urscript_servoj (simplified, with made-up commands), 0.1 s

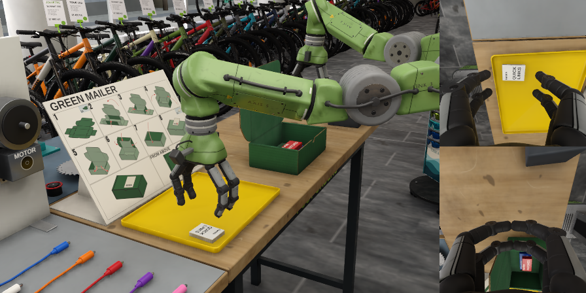R joints 14 5 66 45 127 141 -68, 570 -314 991, 10 0 -99, -99 1 -10, 0, tips 18 -8 130, 18 5 130, -18 7 130, -18 -6 130. L joints 27 -2 71 34 133 130 -78, 499 414 924, 0 0 -100, 100 -6 0, 75, tips 19 46 146, 18 -46 146, -18 -46 146, -18 46 146. Torso joints 747. Base. Camera 18 1109 1341, 50 -80 -34, -85 -52 -4
right: servoj([0.2479, 0.0828, 1.1554, 0.7768, 2.2087, 2.4681, -1.1899])
right: rq_move(255)
right: set_thumb([0.018, -0.008, 0.130])
right: set_index([0.018, 0.005, 0.130])
right: set_middle([-0.018, 0.007, 0.130])
right: set_ring([-0.018, -0.006, 0.130])
left: servoj([0.4795, -0.0361, 1.2472, 0.6002, 2.3215, 2.2720, -1.3573])
left: rq_move(102)
left: set_thumb([0.019, 0.046, 0.146])
left: set_index([0.018, -0.046, 0.146])
left: set_middle([-0.018, -0.046, 0.146])
left: set_ring([-0.018, 0.046, 0.146])
set_torso([0.747])
set_base([0.000, 0.000, 0.0000])

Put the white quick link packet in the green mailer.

right: servoj([0.2478, 0.0837, 1.1547, 0.7764, 2.2088, 2.4678, -1.1897])
right: set_thumb([0.018, -0.007, 0.129])
right: set_index([0.018, 0.002, 0.128])
right: set_middle([-0.018, 0.005, 0.129])
right: set_ring([-0.018, -0.003, 0.129])
left: servoj([0.4732, -0.0355, 1.1955, 0.6214, 2.3531, 2.2227, -1.3195])
left: rq_move(99)
left: set_middle([-0.018, -0.047, 0.146])
left: set_ring([-0.018, 0.047, 0.146])
set_base([0.000, 0.000, 0.0003])
